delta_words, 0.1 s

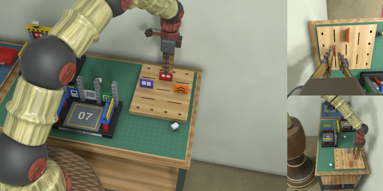R 101 984 982, 0 100 0, -20 0 -98, 18. Base. Camera 1094, 0 76 65, 100 -1 0

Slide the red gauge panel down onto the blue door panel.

R down 9 away 1 tipaway 0 B500500500
